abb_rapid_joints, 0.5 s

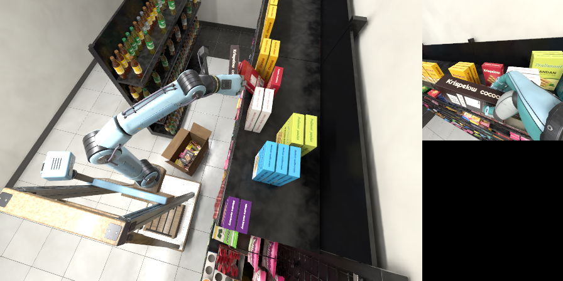R joints 30 -5 -19 82 3 41 50, 573 -460 1784, 72 -3 -69, 7 -99 12, 30, tips 15 21 124, 21 66 125, 5 67 125, -13 68 121, -28 79 109. Torso joints 895. Camera 46 -499 2352, 38 10 -92, 24 -97 -1
MoveAbsJ [29.6,-4.7,-18.7,81.7,2.9,41.5,49.6], vmax, fine, tool0;
g_MoveTo 30.3;
Set_thumb [14.9,20.8,124.2];
Set_index [20.6,65.8,124.9];
Set_middle [4.5,66.6,125.2];
Set_ring [-12.6,68.1,121.2];
Set_little [-27.5,78.6,109.4];
Set_torso [895.5];

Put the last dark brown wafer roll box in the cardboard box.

MoveAbsJ [26.3,-6.3,-13.9,95.7,-3.1,41.3,46.7], vmax, fine, tool0;
g_MoveTo 15.4;
Set_thumb [15.5,36.0,121.1];
Set_index [21.1,59.4,123.7];
Set_middle [4.6,60.7,123.1];
Set_ring [-12.4,67.2,121.0];
Set_little [-27.5,78.8,109.4];
